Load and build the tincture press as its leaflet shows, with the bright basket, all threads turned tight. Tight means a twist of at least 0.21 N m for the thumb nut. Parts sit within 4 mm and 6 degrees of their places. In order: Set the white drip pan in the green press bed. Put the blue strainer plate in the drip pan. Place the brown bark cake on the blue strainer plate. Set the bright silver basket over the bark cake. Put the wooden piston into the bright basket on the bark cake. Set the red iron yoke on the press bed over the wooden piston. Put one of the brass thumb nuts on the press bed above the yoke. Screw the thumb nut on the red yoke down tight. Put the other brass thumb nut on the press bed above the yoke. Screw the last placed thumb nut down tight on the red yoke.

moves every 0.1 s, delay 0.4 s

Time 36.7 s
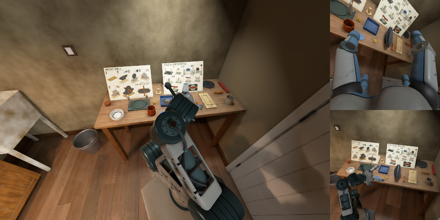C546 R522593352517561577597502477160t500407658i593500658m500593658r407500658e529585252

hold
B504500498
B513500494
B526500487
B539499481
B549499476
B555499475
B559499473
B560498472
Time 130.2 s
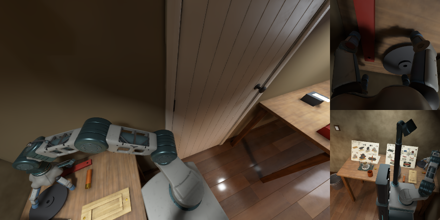C546 R356667281474596487485483403160t500409658i592500657m500592657r408500658e440581299

hold
R501500501t500499500
R503500503t500499500
R506500505
R509500507t500499499
R511500506
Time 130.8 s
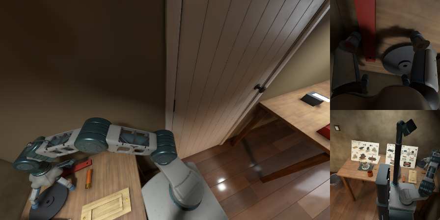C546 R356667281474596487484482403160t500410658i592500657m500592657r408500658e440581299

R510500503
R508500501
R506499496
R505500493
R504500492
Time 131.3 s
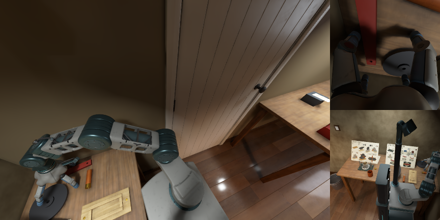C546 R360668283474596487484482403160t500408657i592500657m500592657r408500658e443579301

R503500492
R502500494t500502502
R502500496t500503502
R501500498
Rt500504502
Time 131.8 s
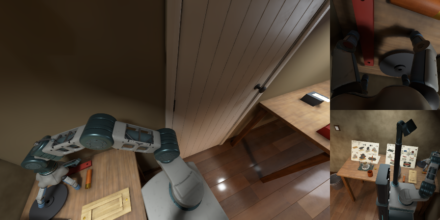C546 R363667281474596487485482403160t500406656i592500657m500592657r408500658e446578301

R499497501t500504501
R499494502
R499490501
R499490500t500499500
R500494500t500498499
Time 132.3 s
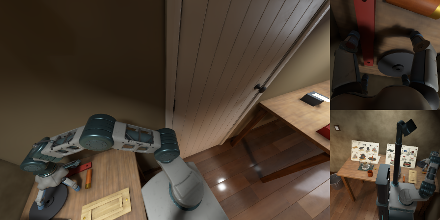C546 R363667280474596487485483403160t500407658i592500657m500592657r408500658e446577300

hold
R500500501
hold
Rt500508500i491500500m500492500r508500500
R501499501t500512500i488500500m500488500r512500500
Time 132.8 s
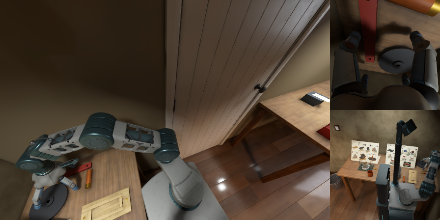C546 R363664280474596487484482403160t500409658i592500657m500592657r408500658e446576300

R501499502501501499500t500512500i488500500m500488500r511500500
R501499503t500511500i489500500m500489500r510500500
R500499502501501499500t500512500i489500500m500489500r511500500
R500498503501501498500t500511500i489500500m500489500r511500500
R500498503501501498500t500511500i489500500m500489500r510500500
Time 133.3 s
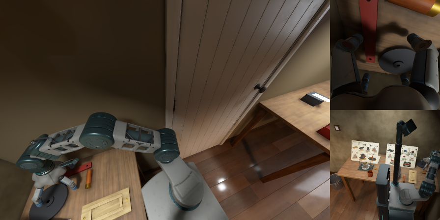C546 R363663280474596487484482403146t500418658i583500658m500583658r417500658e446576300

R501499503501501498500t500511500i489500500m500489500r510500500
R501498504501501498500t500512500i489500500m500489500r510500500
R501498505501502498500t500512500i489500500m500489500r510500500
R501499505501502498500t500512500i489500500m500489500r511500500
R501498505502502498500t500512500i488500500m500488500r511500500
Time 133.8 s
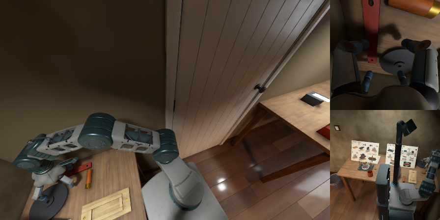C546 R363663282477597489482485403112t500436658i567500658m500567658r432500658e446576300

R501498505502502497500t500505500i488500500m500488500r512500500
R501498505502502497500i498500499m500498499r504500499
R501499506502502497500t500510498i487500497m500487497r513500497
R501499506502502497500t500503500i496500500m500495500r506500500
R501500506502502497500t500508498i486500497m500486497r514500497
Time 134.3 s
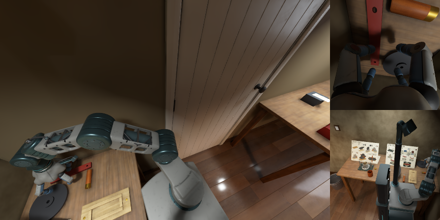C546 R364662285481598492478488403077t500455658i550500658m500550658r448500658e445576300

R501500507502502497500t500497501i501500501m500501501r500500501
R501500507502502497500
R501500506502502497500t500496501
R501501505502502497500
R501501505502502497500
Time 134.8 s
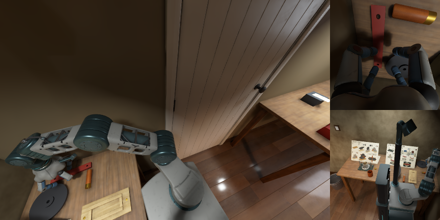C546 R365662288486599496474493404057t500462657i538500656m500538656r462500656e443577299

R501501506502502497500
R501501506501502497500
R501501505501502498500
R501501505501501498500
R501502504502501498500
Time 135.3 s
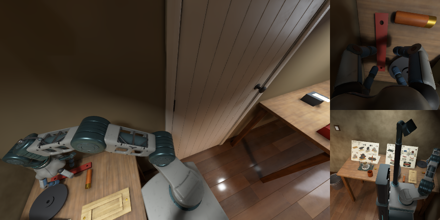C546 R365662291491600500470497405065t500458658i542500657m500542657r458500657e440578298

R500502503
R500501502501501499500
R501501503501501498500
R501501503501501498500
hold
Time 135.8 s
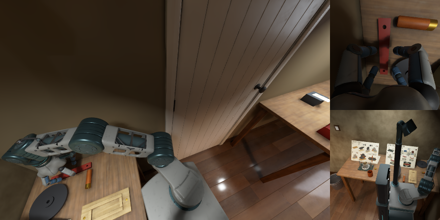C546 R366663294496600503467501405065t500458658i542500657m500542657r458500657e439579297

R500500502501501499500
hold
R500500500500500500500
hold
hold
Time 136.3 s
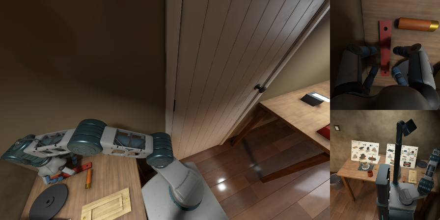C546 R366663295498600504466503406065t500458658i542500657m500542657r458500657e437580297

R500508499
R501516500
R501518500
R501515500
R500512500
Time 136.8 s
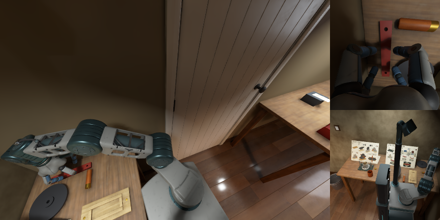C546 R366664295498600504466503406065t500458658i542500657m500542657r458500657e437581297

R500509500
R500505500
hold
hold
Rt500505500i495500500m500496500r505500500
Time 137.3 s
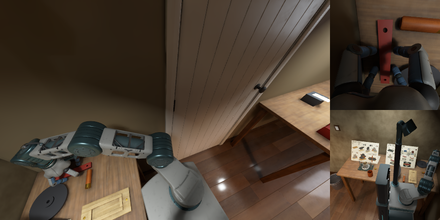C546 R366672295498600504466503406065t500458658i542500657m500542657r458500657e436583297

hold
Rt500505500i495500500m500495500r505500500
Rt500505500i495500500m500495500r505500500
Rt500505500i495500500m500496500r505500500
Rt500505500i495500500m500496500r505500500
Rt500500499i500500501m500495500r501500500
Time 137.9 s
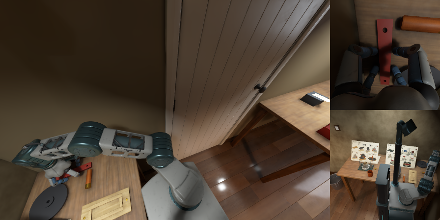C546 R366672295498600504466503406059t500461658i539500657m500539657r461500657e435584297

Rt500504498i495500498m500495498r505500498
R500501500t500512495i483500493m500484494r517500493
Rt500519493i472500488m500474489r528500488
R500499500t500520492i470500486m500471487r530500486
R500491500m500472487
R501480500
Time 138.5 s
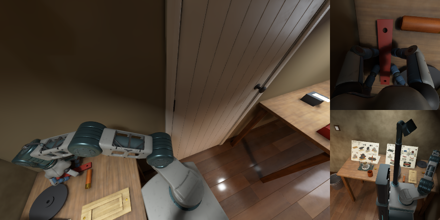C546 R366672295498600504466503406049t500466657i535500658m500534658r466500658e435584297

R505465499
R511453498
R519449497e524476503
R526450497e529474504
R531451497
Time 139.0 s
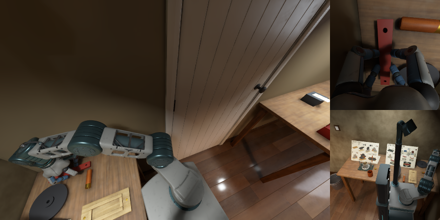C546 R367668295499600504466503406044t500469656i532500657m500532657r469500657e436582297

R532452495
R531454495
R529457496
R523465497
R516475497
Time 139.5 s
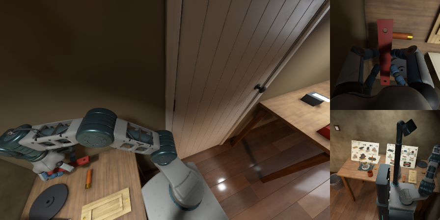C546 R379642294498600504466503406044t500469656i532500657m500532657r469500657e449569298

R509487499
hold
R501498500
hold
hold
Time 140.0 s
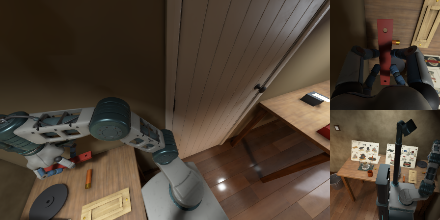C546 R391625292498600504466503406044t500469656i532500657m500532657r469500657e463559298

B496500502
B489500504
B481500508
B473500511
B466500514
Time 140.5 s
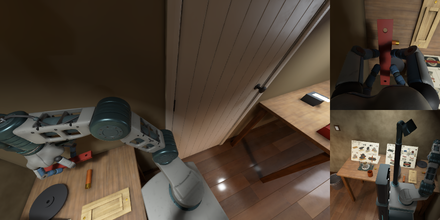C546 R391625292498600504466503406044t500469656i532500657m500532657r469500657e463558298

B460499516
B453499519
B448499519
B443499520
B439499523
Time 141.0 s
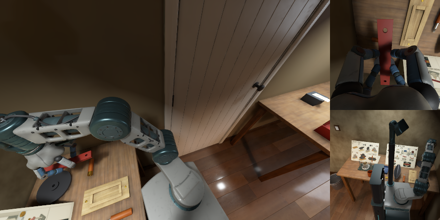C546 R391625292498600504466503406044t500469656i532500657m500532657r469500657e463558301

B436499524
B433498525
R500498499 B432498526
B431498525
B431498525
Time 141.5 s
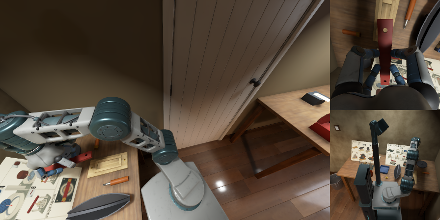C546 R391625292498600504466503406044t500469656i532500657m500532657r469500657e462558302

B433498525
B435498524
R501498501 B438499522
B442499520
B446499520
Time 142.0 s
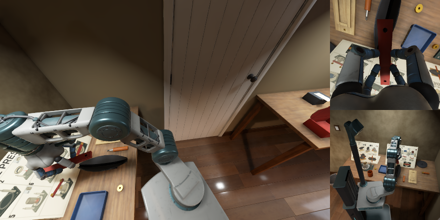C546 R391625292498600504466503406044t500469656i532500657m500532657r469500657e462558302

B452499519
R501498501 B458499516
B464499513
B471500510
R500498500 B479500507
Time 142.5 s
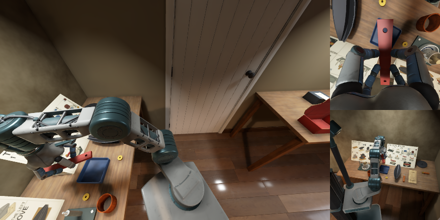C546 R391625292498600504466504406044t500469656i532500657m500532657r469500657e462558301

Rt500518493i471499486m501472486r528499486 B486500505
hold
hold
hold
hold
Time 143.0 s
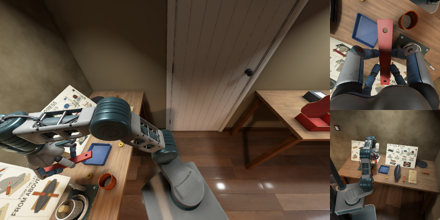C546 R391625292498600504466504406044t500469656i532500657m500532657r469500657e463558299

hold
hold
hold
R502499488500493500500
R503500476500485500500i471499486m501472486r528499486
